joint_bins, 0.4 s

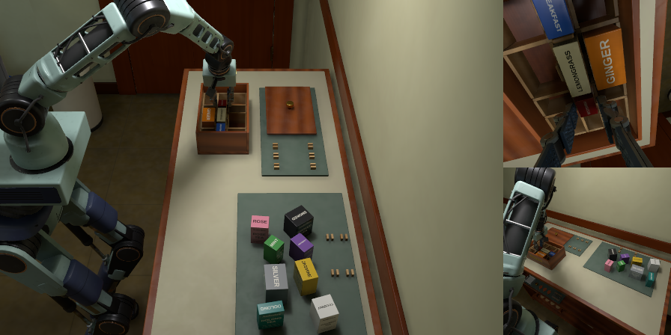R joints -7 50 38 99 -22 27 -41, 457 387 93, 0 36 -93, -100 1 0, 33. Torso joints 369. Base. Camera 528 -906 1077, 1 71 -71, 100 -1 1

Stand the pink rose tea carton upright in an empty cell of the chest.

152 108 144 135 137 149 116 106 128 128 128 128
